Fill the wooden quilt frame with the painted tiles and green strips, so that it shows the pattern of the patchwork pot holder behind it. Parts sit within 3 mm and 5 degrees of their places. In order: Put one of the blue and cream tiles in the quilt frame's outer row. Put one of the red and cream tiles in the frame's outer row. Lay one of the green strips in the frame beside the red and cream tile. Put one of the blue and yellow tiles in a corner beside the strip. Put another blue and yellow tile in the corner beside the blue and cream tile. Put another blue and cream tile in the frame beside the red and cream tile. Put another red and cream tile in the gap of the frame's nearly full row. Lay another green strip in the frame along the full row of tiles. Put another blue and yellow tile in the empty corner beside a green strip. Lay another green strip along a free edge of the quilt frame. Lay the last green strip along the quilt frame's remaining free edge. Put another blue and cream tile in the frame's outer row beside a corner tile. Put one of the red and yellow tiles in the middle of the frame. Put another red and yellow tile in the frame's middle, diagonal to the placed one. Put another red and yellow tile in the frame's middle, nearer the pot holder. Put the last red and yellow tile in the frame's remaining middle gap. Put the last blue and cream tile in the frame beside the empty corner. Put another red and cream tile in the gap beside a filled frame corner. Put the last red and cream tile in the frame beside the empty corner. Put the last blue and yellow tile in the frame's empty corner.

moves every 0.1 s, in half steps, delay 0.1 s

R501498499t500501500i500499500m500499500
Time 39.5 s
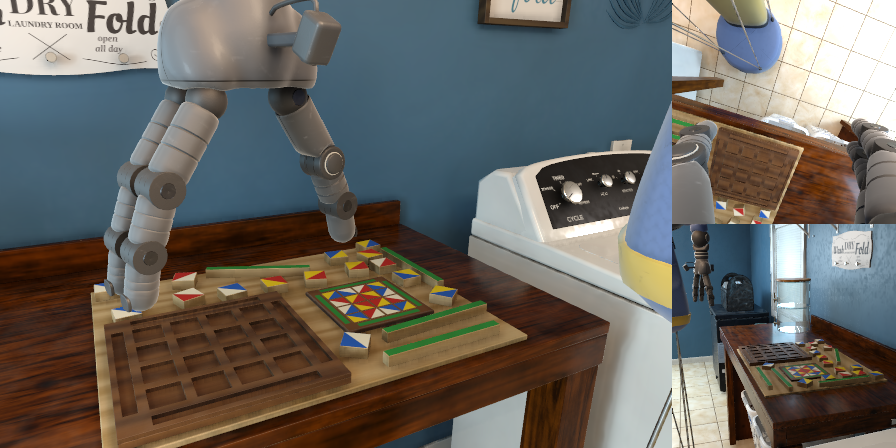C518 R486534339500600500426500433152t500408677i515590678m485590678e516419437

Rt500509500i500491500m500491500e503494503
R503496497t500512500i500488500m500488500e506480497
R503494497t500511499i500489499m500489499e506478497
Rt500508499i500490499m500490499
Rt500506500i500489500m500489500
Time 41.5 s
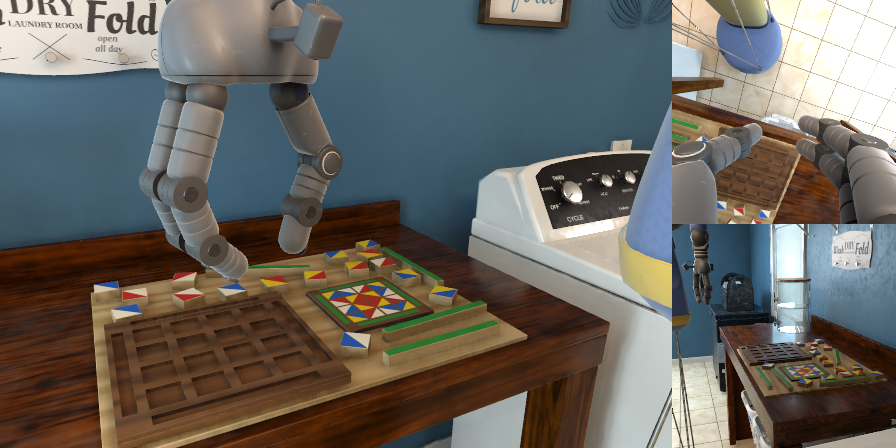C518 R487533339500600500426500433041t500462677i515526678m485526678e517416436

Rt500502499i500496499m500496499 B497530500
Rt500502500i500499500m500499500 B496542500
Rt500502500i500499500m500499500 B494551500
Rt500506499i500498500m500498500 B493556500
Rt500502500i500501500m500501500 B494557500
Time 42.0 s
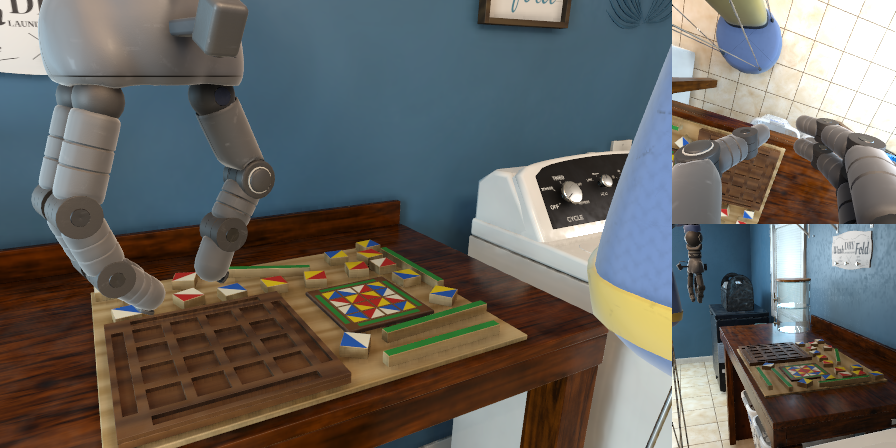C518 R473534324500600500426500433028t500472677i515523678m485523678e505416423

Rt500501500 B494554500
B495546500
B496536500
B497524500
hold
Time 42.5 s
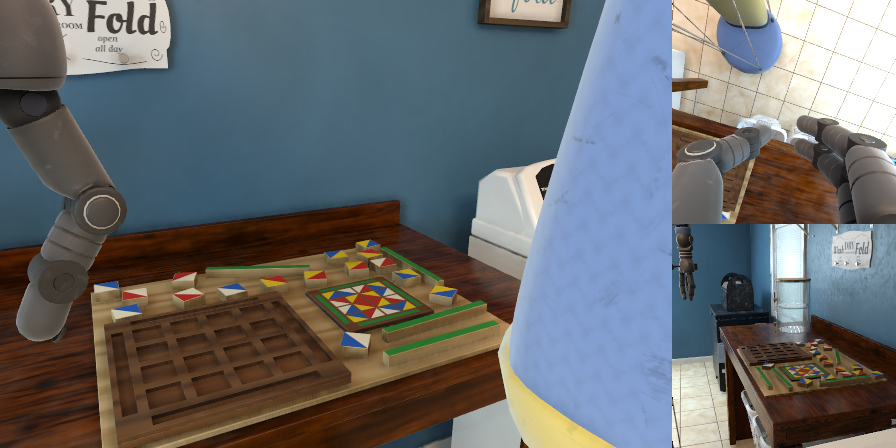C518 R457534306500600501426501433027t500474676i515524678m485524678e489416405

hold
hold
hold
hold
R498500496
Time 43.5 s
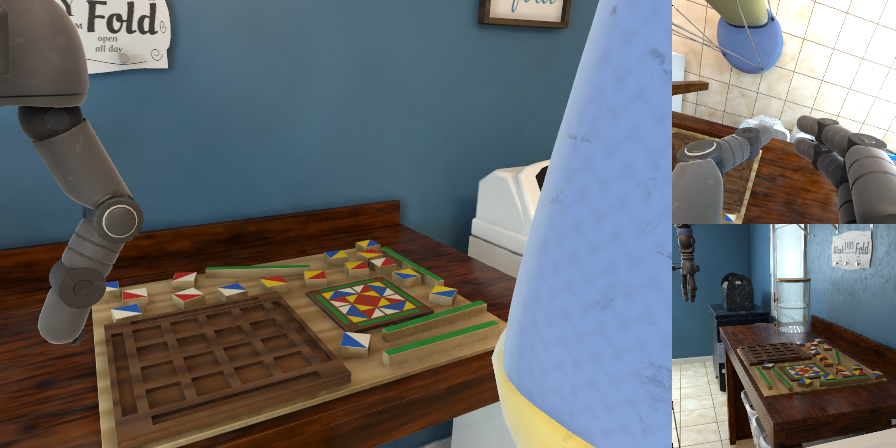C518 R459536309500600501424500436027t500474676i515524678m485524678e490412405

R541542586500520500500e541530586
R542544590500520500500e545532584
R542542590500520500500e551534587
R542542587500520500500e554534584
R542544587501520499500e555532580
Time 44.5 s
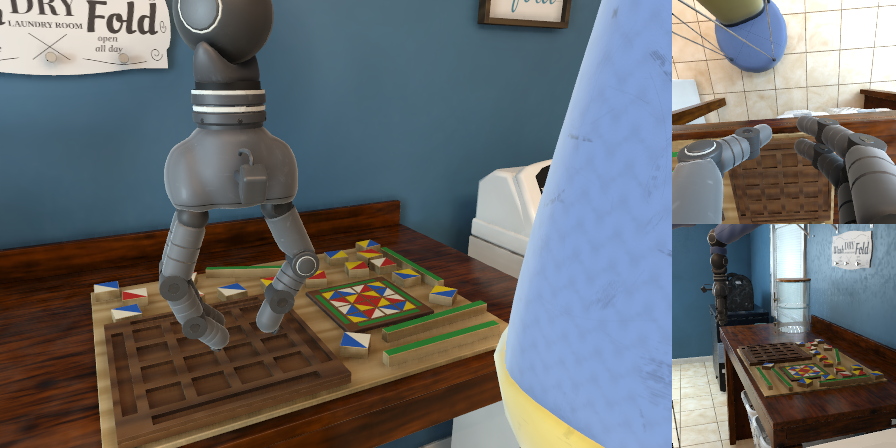C518 R482559358500600500405500468027t500474676i515524678m485524678e517427445

R540544587500520500500
R540542587500520500500
R541542589503522500500e592558568
R541542589503522500500e595554562
R542544587501520499500e596544555
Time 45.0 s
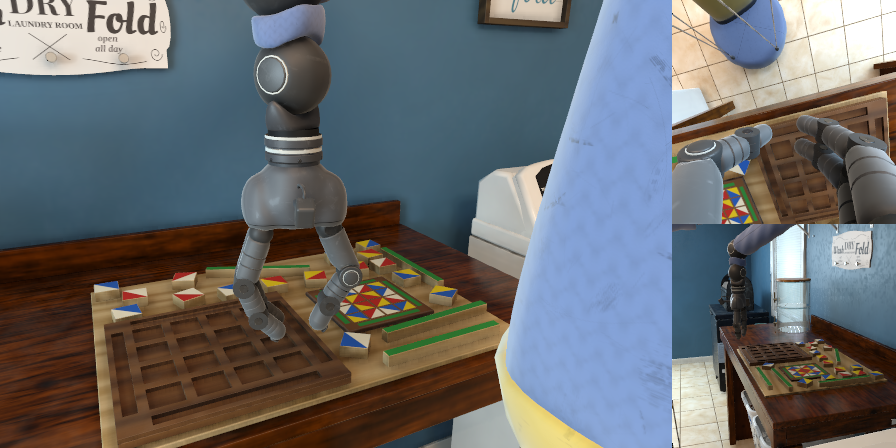C518 R493571382500600500401500487027t500474676i515524678m485524678e538437463

R540542587500520500500e599530549
R540542587501520501500e598532543
R540542590503520500500e598528541
R541542586501520499500e594530534
R536538579500518500500e591524528
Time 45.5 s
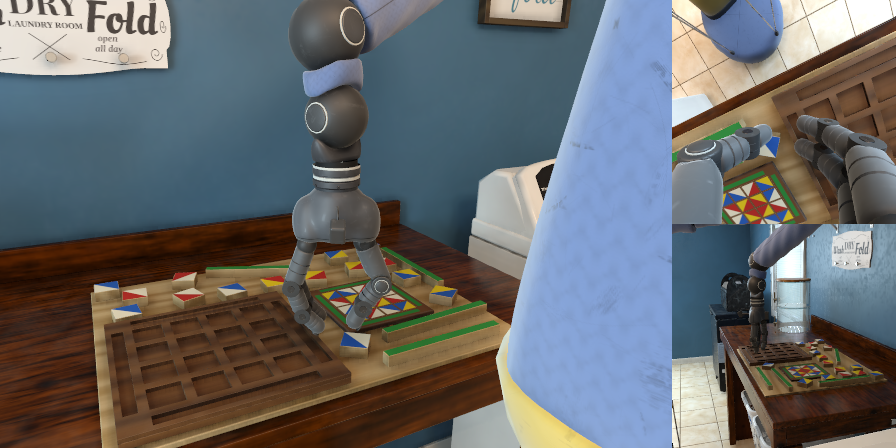C518 R503583405501600500400501505027t500474676i515524678m485524678e563446475

R531534566501516501500e577522522
R524522548501512501500e557516514
R513510528503508500500
R505504510
hold
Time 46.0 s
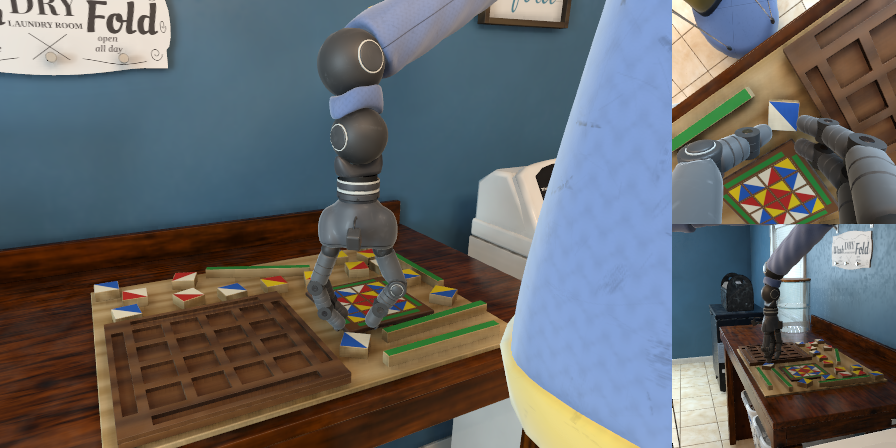C518 R510590419500600500401500516027t500474676i515524678m485524678e579450480

R500498497500500500500
hold
hold
R498498490
R495502482
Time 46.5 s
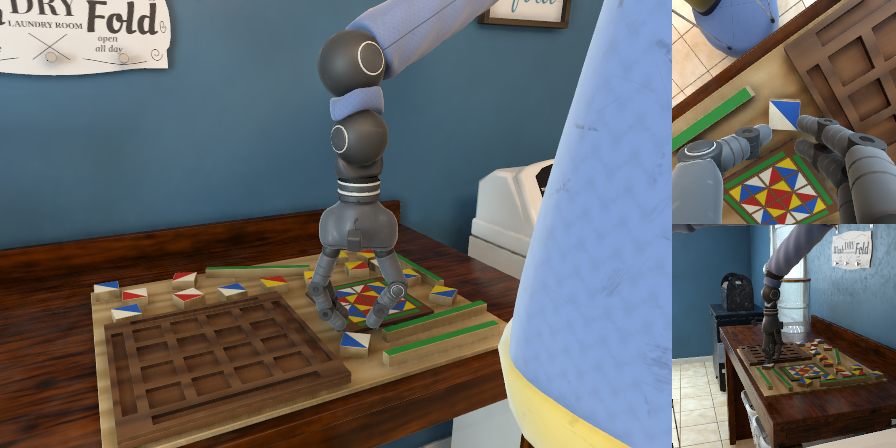C518 R510590419500600500401500516027t500474676i515524678m485524678e580451480

R495506476500498500500
R495508479
R498512487
R501516493
R501512496
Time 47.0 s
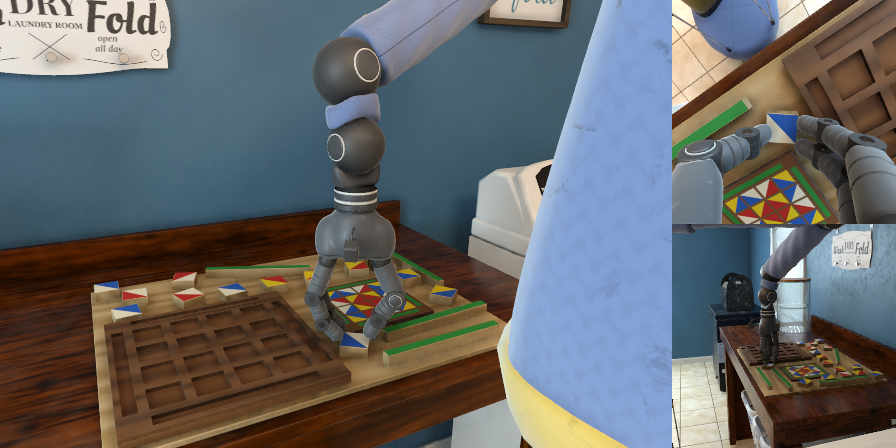C518 R509592416500600500401500515027t500474676i515524678m485524678e576453479

hold
hold
Rt500504500i500496500m500496500
hold
Rt500505500i500495500m500495500
Rt500504500i500495500m500495500
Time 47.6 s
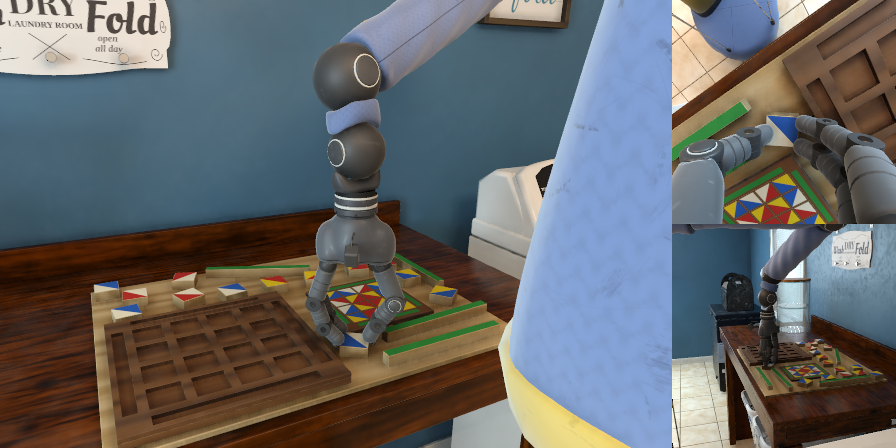C518 R509594415500600500401500515023t500477676i515522678m485522678e576454479

Rt500504500i500495500m500495500
Rt500501500i500499500m500499500
Rt500504499i500497499m500498499
Rt500507497i500495498m500495498
Rt500508497i500494498m500494498
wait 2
R501490499
R501480499500500500500
R500464497e510476501
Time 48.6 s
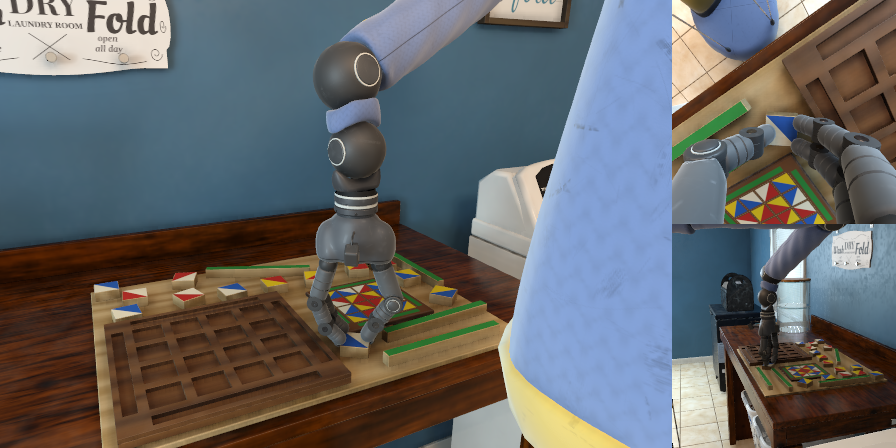C518 R509593415500600500401500515019t500478677i515520678m485520678e577454480

R496454496500498500500e510468501
R480454498500494500500e497468497
R460464502500490500500e481474494
R432478506500482500500e455482487
R410492510500476500500e438490482
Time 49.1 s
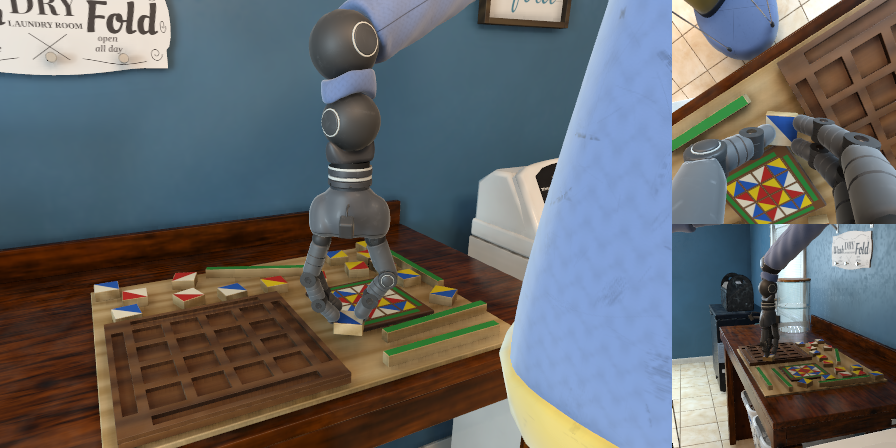C518 R505584416500600500401500511019t500478677i515520678m485520678e575446479

R394496512500472500500
R389496512500470500500
R387498511501468501500
R390498511501468501500e425498470
R389496512501468501500e423496465
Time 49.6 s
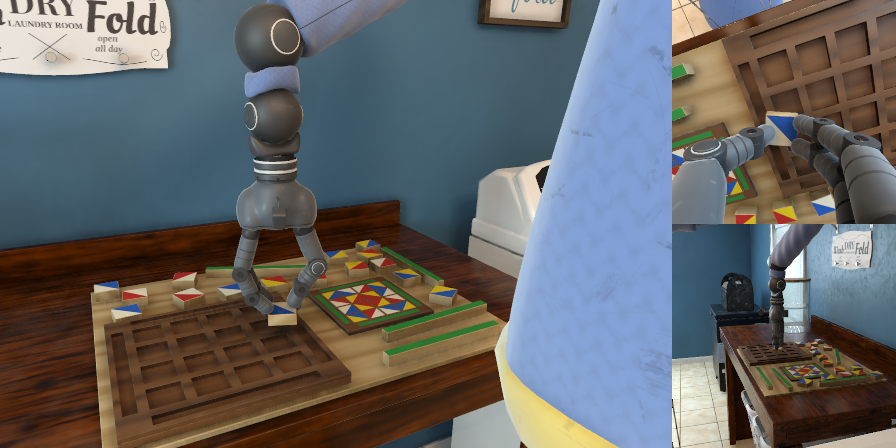C518 R478583420501600499401501486019t500478677i515520678m485520678e556445473

R389496512501470501500e422496461
R396500511501472501500e430500464
R404502510500474503500e437502465
R428508508500480503500e451510471
R452512505501486501500
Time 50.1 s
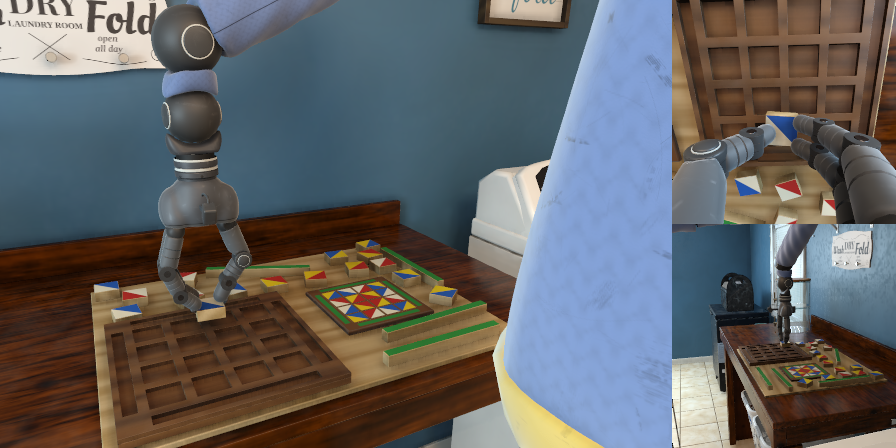C518 R451584424501600499408500460019t500478677i515520678m485520678e536443463

R476512500
R491510498
hold
hold
R500498497501500501500
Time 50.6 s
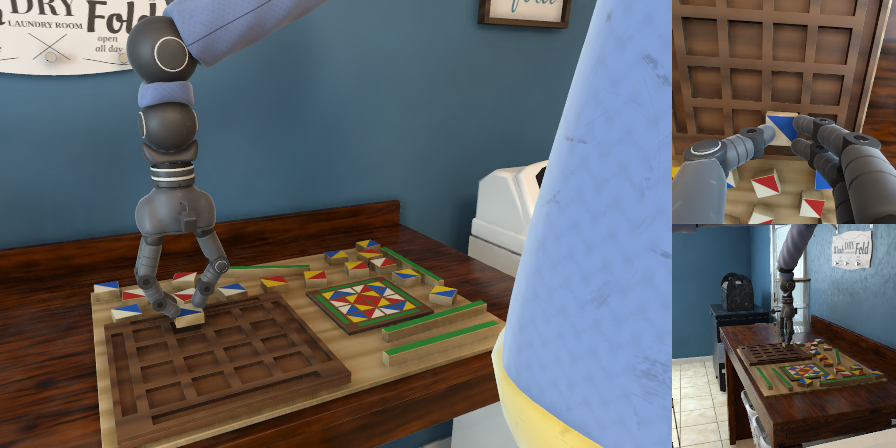C518 R444587425500600500411500455019t500478677i515520678m485520678e531446460

R500498497
hold
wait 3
R498496496
hold
hold
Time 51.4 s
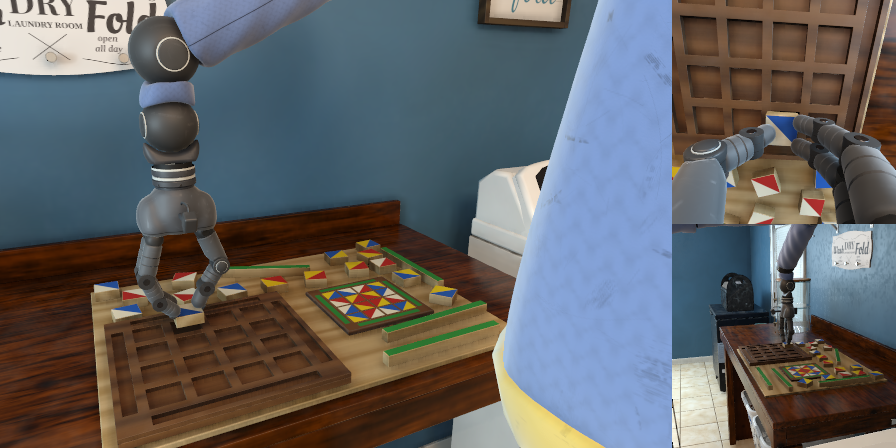C518 R444587425500600500411500455019t500478677i515520678m485520678e531446460

hold
R497506497499500499500
R494512497
R494514497
R497510497
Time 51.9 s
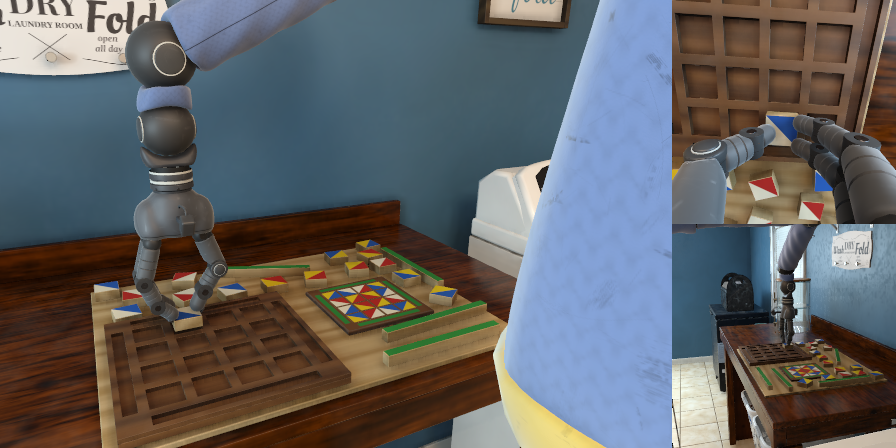C518 R443588425501600499411500455019t500478677i515520678m485520678e530447459

R501510496
R503508497
hold
hold
hold
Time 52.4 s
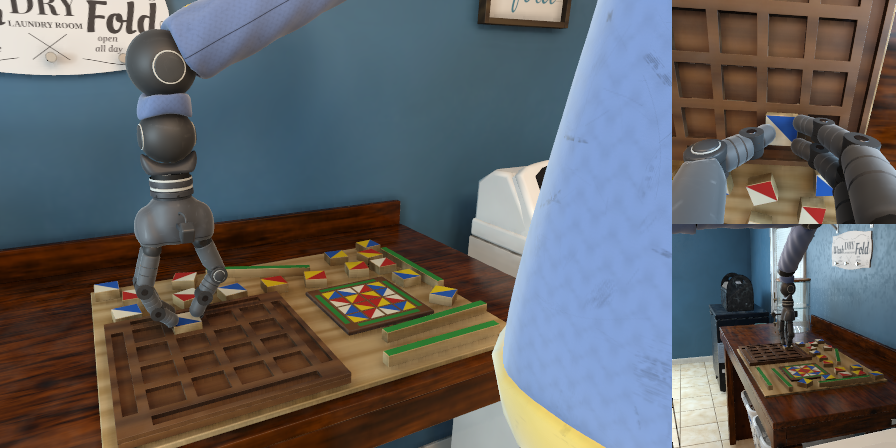C518 R443591425500600500411500454019t500478677i515520678m485520678e529449459

Rt500507497i500495498m500495498
R501496496t500502499i500499499m500499499
Rt500497499i500504499m500503499
R500494497t500495500i500505500m500505500
R500490497i500505500
R499486499500498500500
R498482509500496500500i500501500
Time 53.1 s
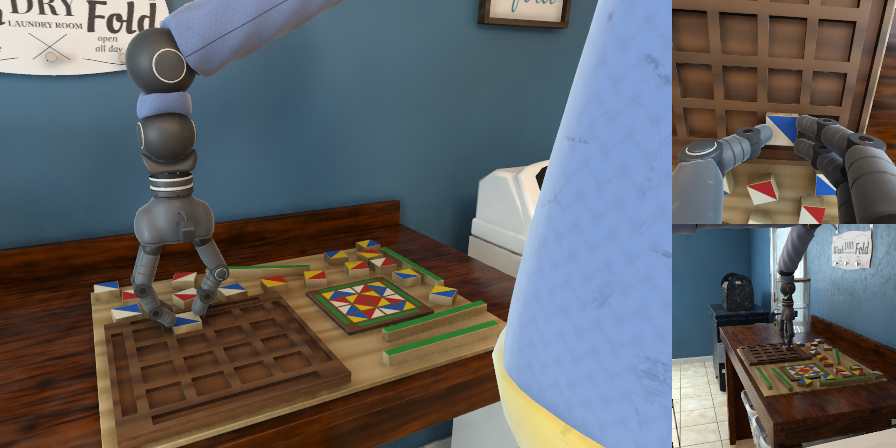C518 R443590425500600499411500454027t500475676i515524678m485524678e530448459

R494482522500492500500t500501500i500499500m500499500
R491486540500486500500i500499500m500499500
R486492557500480500500e496490496
R482498573500476500500e496488496
R481502580501474501500
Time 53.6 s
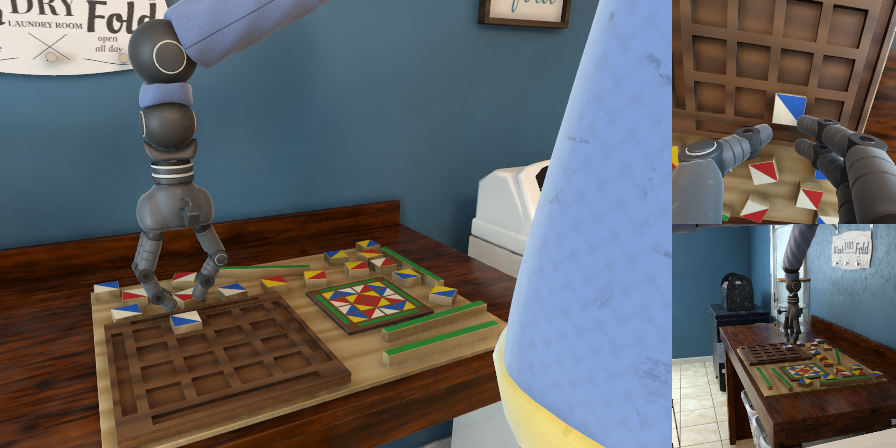C518 R441587433501600499416500446027t500475676i515524678m485524678e531445459

R484504577501474501500t500499500
R486504563501478501500
R489504544501484501500
R493504526501490501500
R496500510
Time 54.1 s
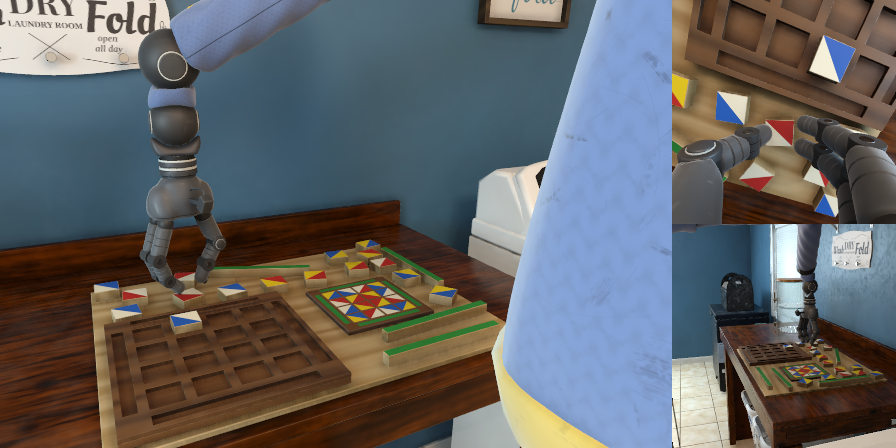C518 R437588451501600499428500431027t500474676i515524678m485524678e530444459

hold
hold
R499508499
R494520500503500500500
R493524499
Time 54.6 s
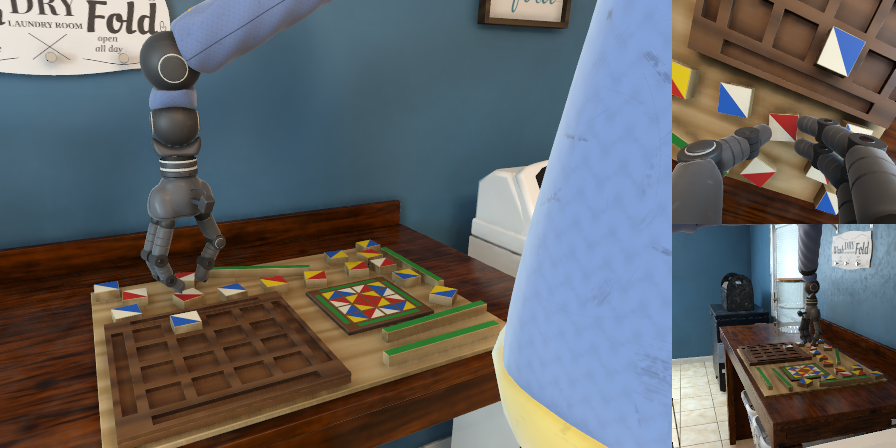C518 R436590453500600500430500429027t500474676i515524678m485524678e530445459

R496518499
R500510497
hold
hold
Rm500501500
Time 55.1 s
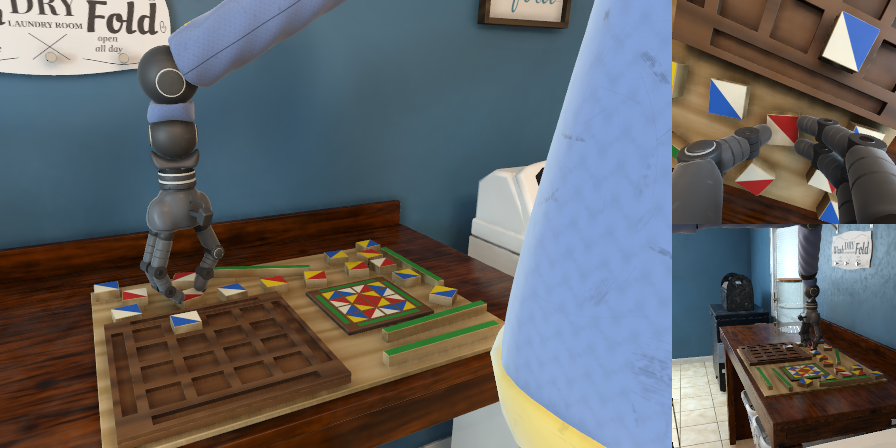C518 R436594454500600501430501429027t500474676i515524678m485524678e528448458

Rt500505500i500495500m500495500
hold
Rt500505500
Rt500505500i500495500m500495500
Rt500501500i500499500m500495500
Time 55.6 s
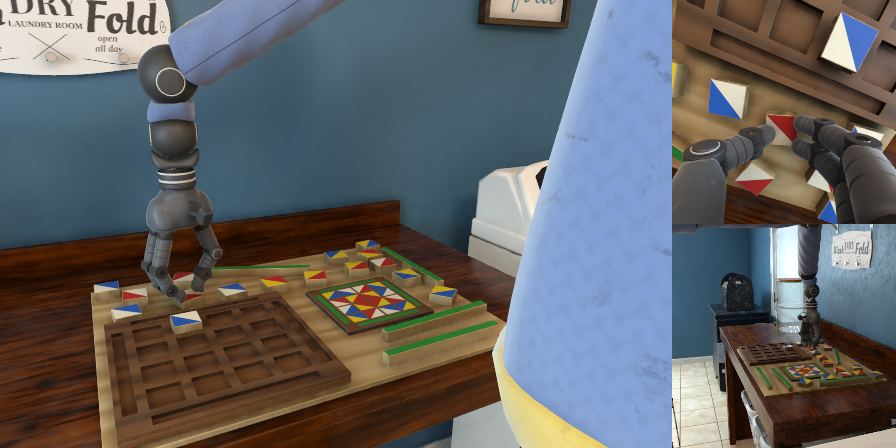C518 R436594454500600501430501429019t500478676i515520678m485520678e528448458

Rm500499499
Rt500505498i500497498m500497498
Rt500508497i500495498m500494498
Rt500508497i500494498m500493498
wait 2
R501490496e499494499
R501478496e497490497
R500460497e503478500
R503448494e509470502
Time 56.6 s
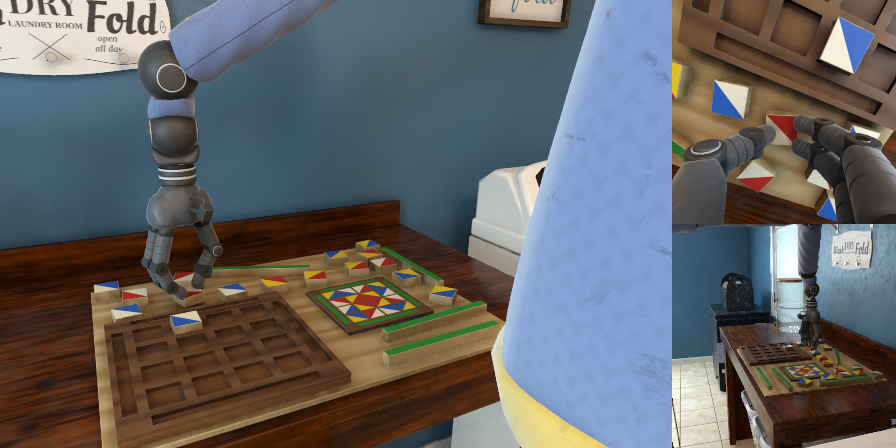C518 R436592453500600501430500428019t500479677i515520678m485520678e528447458

R513448485500502500500
R528460472500506500500
R546476458500510500500
R562490443499512499500e535494521
R573496434499514499500e541494524
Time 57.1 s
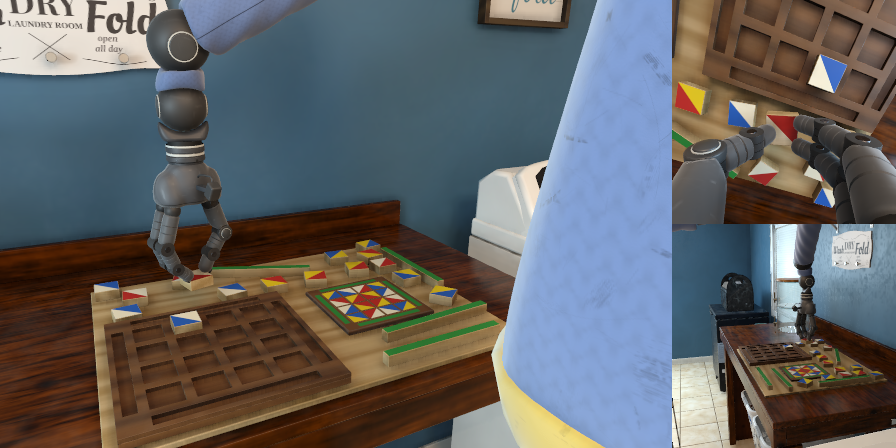C518 R443582447499600501427500432019t500479677i515520678m485520678e534439461

R576498428500516500500
R579498428501518499500
R579498428500516497500e536504520
R577498430499516499500e533502517
R577498427499516499500e529508516
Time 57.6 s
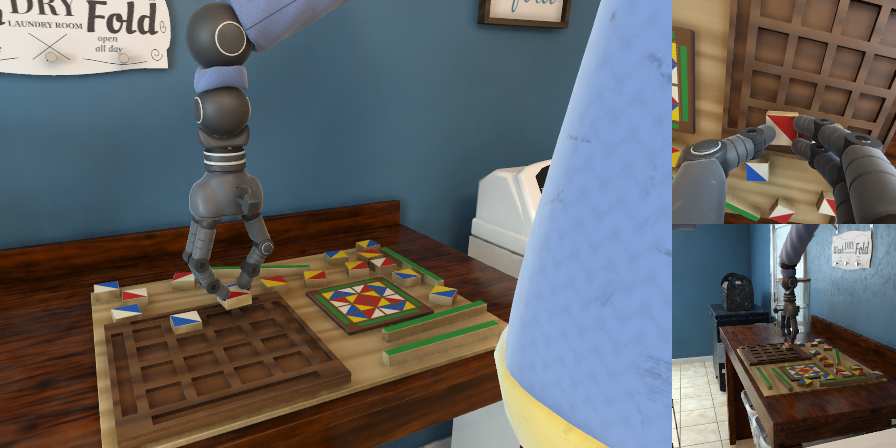C518 R461582431499600501418500442019t500479677i515520678m485520678e545438467

R573500431499516499500e523512513
R566504439499514499500e522514512
R552512452499510499500e515518508
R534518466499506499500
R517518481
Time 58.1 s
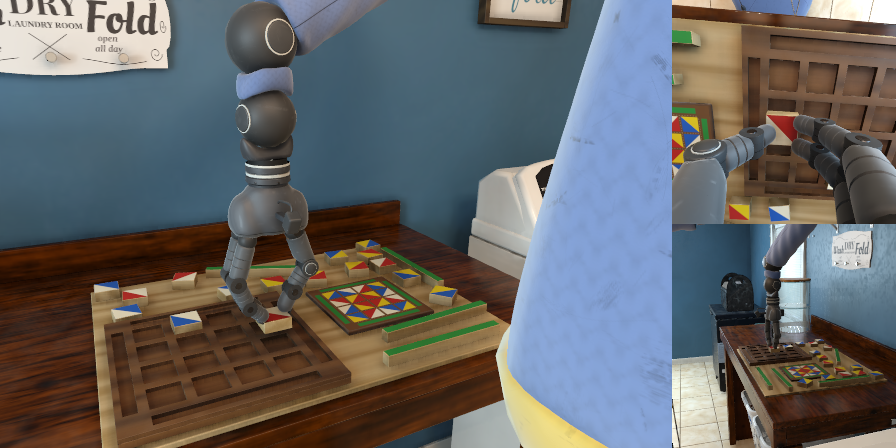C518 R480584414499600501411500454019t500479677i515520678m485520678e551440470

R505516491
hold
hold
hold
hold
R500504497
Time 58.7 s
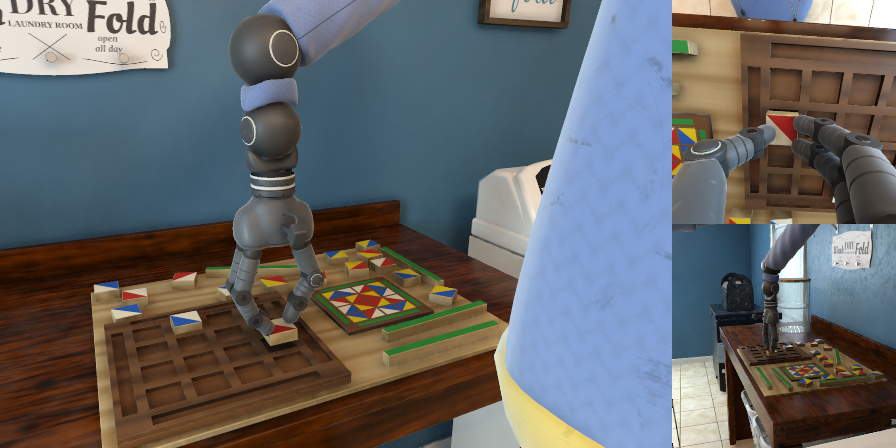C518 R481587413500600500411500454019t500479677i515520678m485520678e551443470

R500510497
R498514496
R497510497
R500510497
R501508496
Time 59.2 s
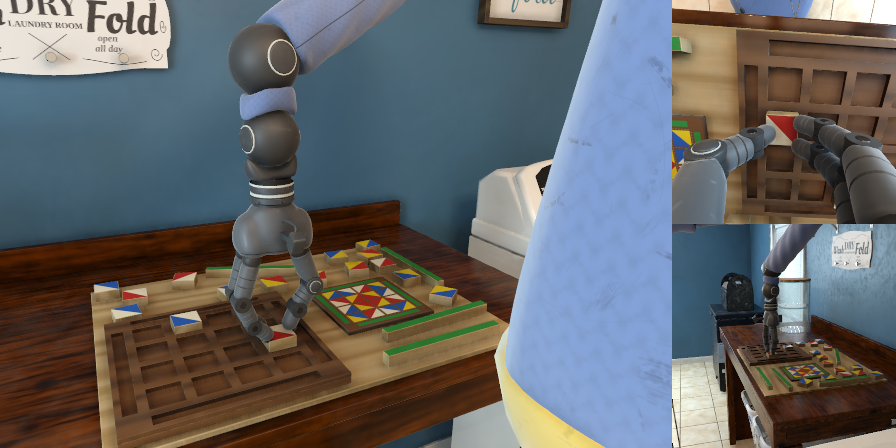C518 R480590413500600500411500454019t500479677i515520678m485520678e550445470

R501504496
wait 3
R500496497t500505498i500496499m500496499
Rt500499499i500501499m500501499
R500494497t500495500i500504500m500504500
R500490497t500495500i500505500m500505500
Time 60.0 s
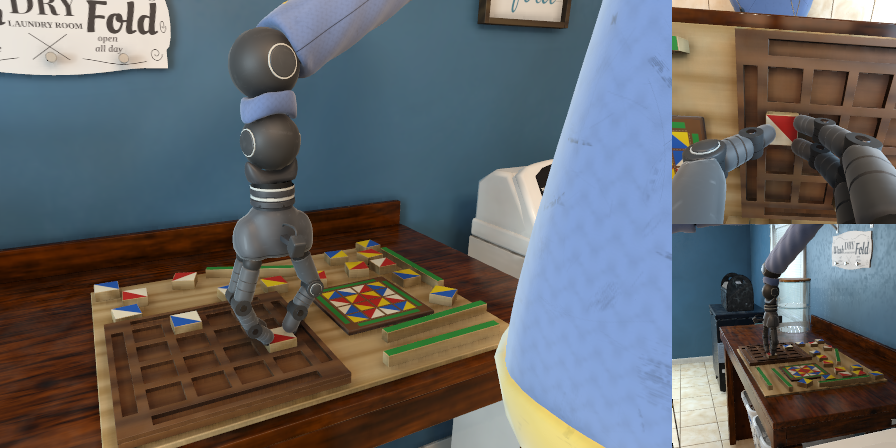C518 R481591413500600500411500454019t500479676i515520678m485520678e550446470

R501484499
R509480508
R518480519t500504500i500496500m500495500e524482509
R532486540t500508500i500492500m500492500
R544492556t500503499i500498499m500497499
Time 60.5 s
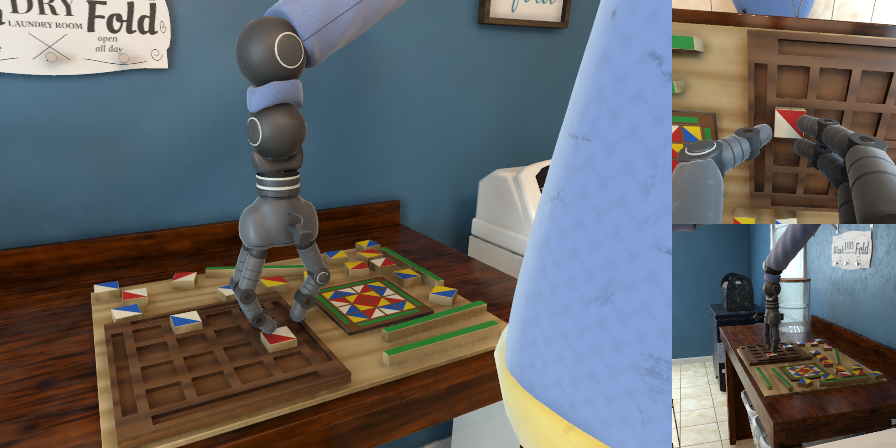C518 R483587416500600500411500454024t500476676i515523678m485522678e553443471

R556498570t500502500i500498500m500497500
R560496579t500504500i500496500m500495500e588492526
R562498581t500503501i500496501m500496501e599510528
R563498579t500504500i500495500m500496500e607526527
R563496579t500501500i500499500e604522522
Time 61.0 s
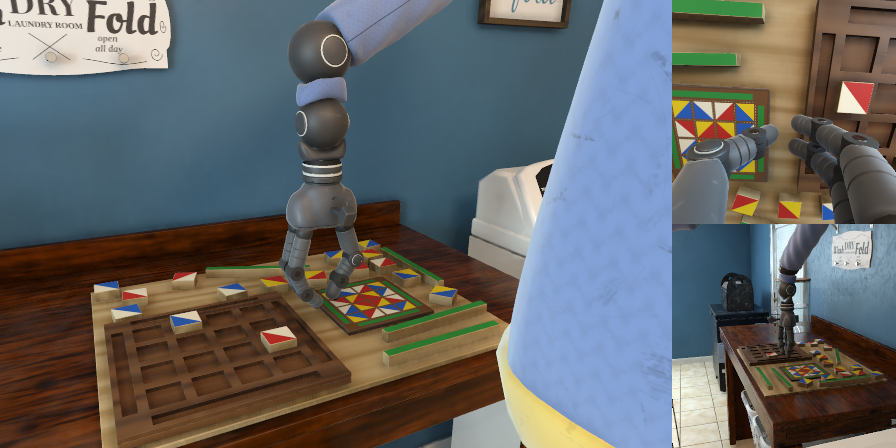C518 R498587436500600500411500454012t500482677i515517678m485516678e575442478

R563498579t500504499i500497499m500496499e593508514
R562496581t500501500i500499500m500498500e593504511
R562498581t500504499i500497499m500497499e600528509
R563498582t500501500i500499500m500500499e602532507
R565500580t500500501m500501500e591520501
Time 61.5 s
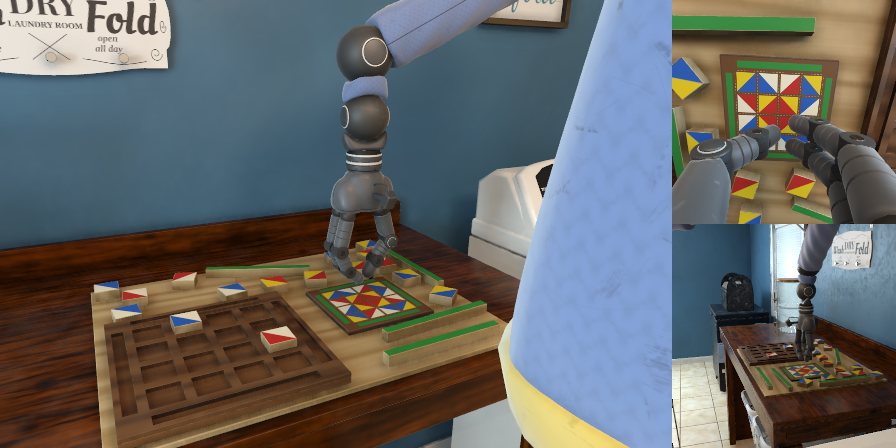C518 R515587457500600500411500454005t500486676i515514678m485512678e602445482

R562496581t500499501e578500498
R562496578e569498495
R562498578e570508494
R562500578e575530492
R559504572e572532492
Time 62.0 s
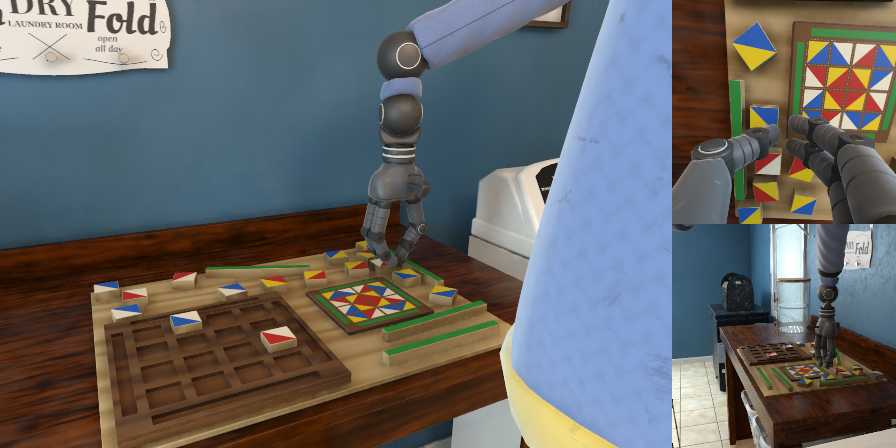C518 R530587476500600500411500454006t500485677i515514678m485513678e623447482

R550504561
R535502545
R519504523
R508500510
hold
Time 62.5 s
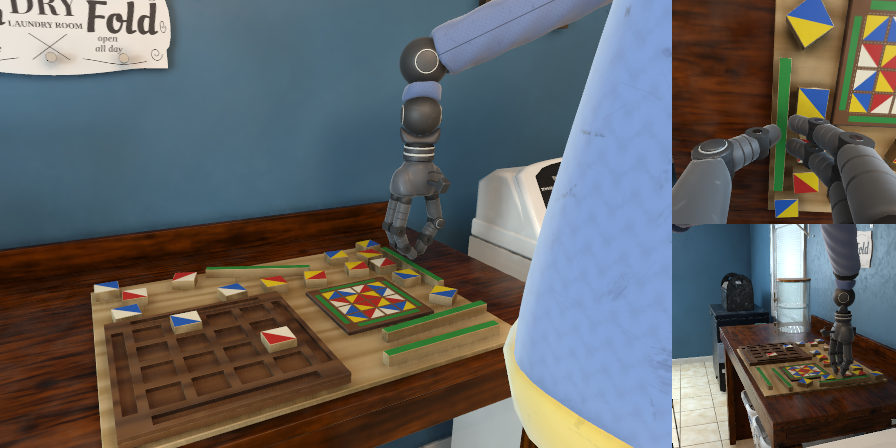C518 R541589491500600500411500454006t500485677i515514678m485513678e636451480

hold
hold
R502508491
R504520487501498499500
R502524489
R500518494
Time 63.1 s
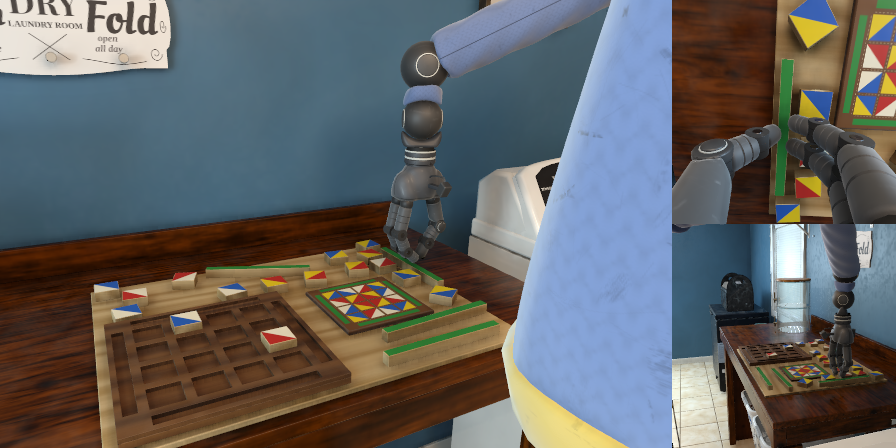C518 R542590491500600500411500454006t500485677i515514678m485513678e635453480

R500510497
hold
hold
Rt500505500i500497500m500496500
Ri500496500
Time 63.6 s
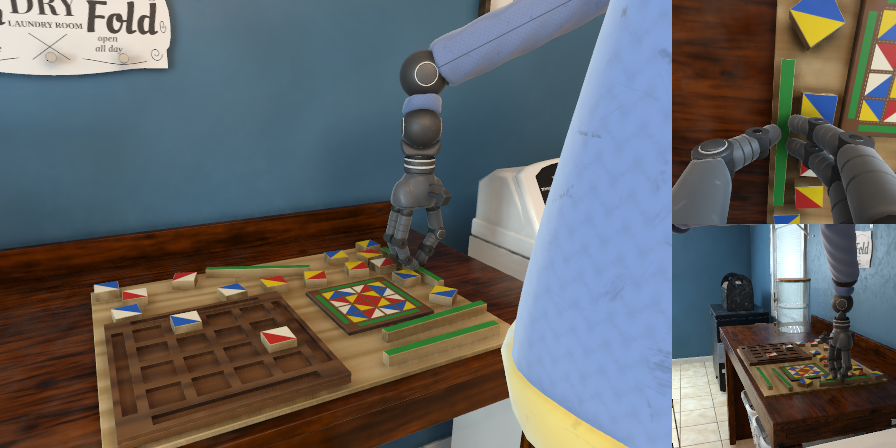C518 R542594490501600501412501453006t500485677i515514678m485513678e635454480

Rt500505500i500496500m500495500
Rt500504500i500496500m500496500
Rt500501499i500500501m500499500
Rt500504498i500498499m500498499
Rt500506497i500497498m500496498
Rt500507497i500495497m500495497
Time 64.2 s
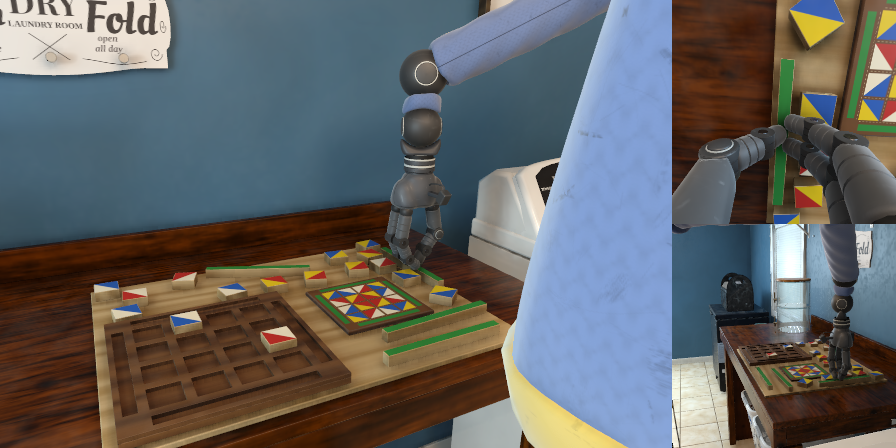C518 R542594490501600501412501453000t500492676i515509678m485509678e635454480

Ri500496498
hold
hold
R500488497
R500476497
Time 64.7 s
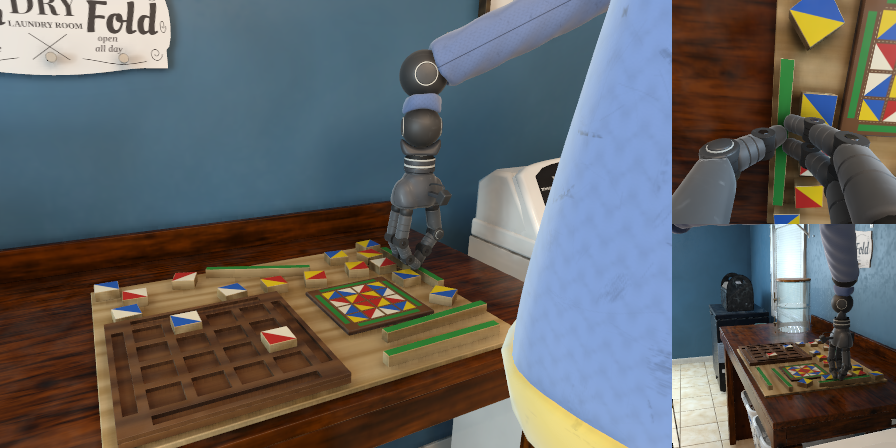C518 R542594490501600501412501453000t500492676i515509677m485509678e635454480

R498462496e510484498
R497452492e507478498
R488452481e503478500
R477462466e485486502
R462478444e465496506
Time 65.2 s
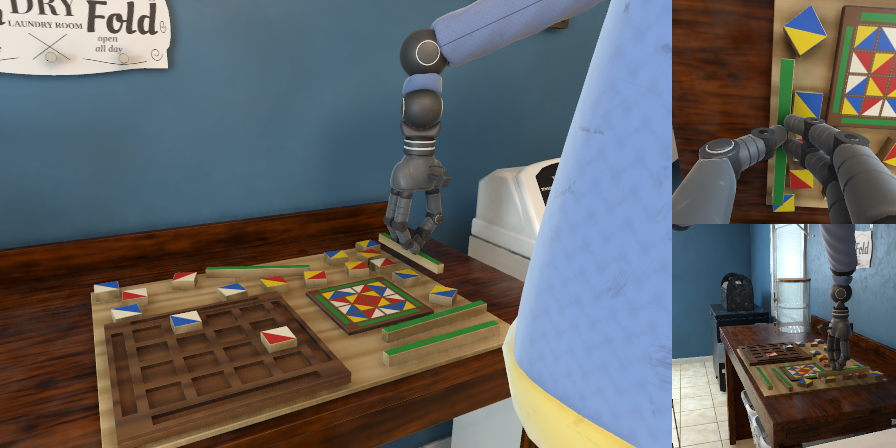C518 R540584488500600501412500453000t500492676i515509677m485509678e636450480

R447490427e447502508
R437496415e437504510
R435498408e430508509
R433496407e425504508
R433498404500500500500e417508505
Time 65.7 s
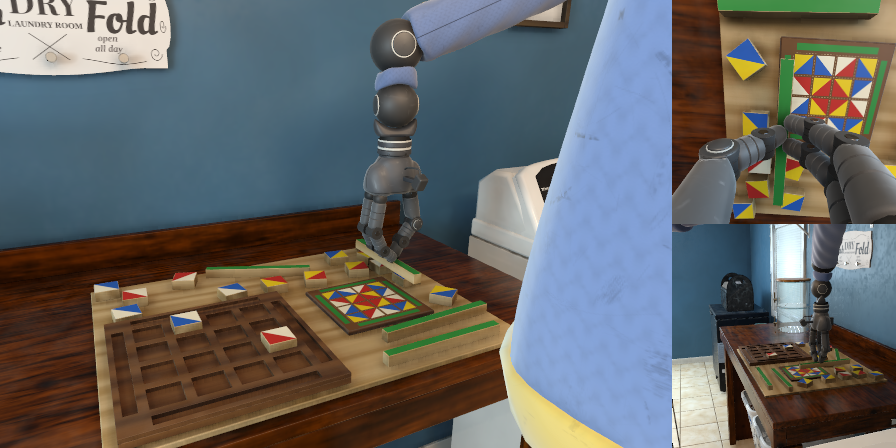C518 R526583469501600501412501453000t500492676i515509677m485509678e622449482

R433496407e414508503
R435498405500500500500e411506500
R433496407
R433498404500500500500
R435496405
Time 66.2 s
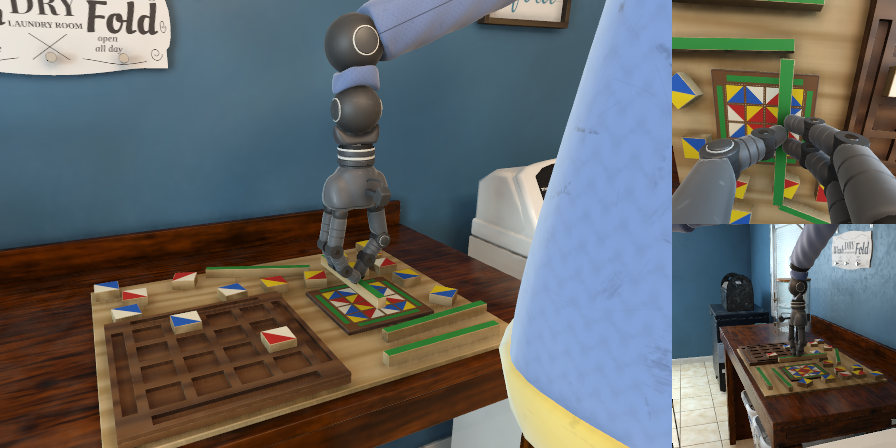C518 R508583445501600502411502454000t500492676i515509677m485509678e598450482

R435498408e403508485
R436498412500500500500
R444502419
R459510438
R473518459
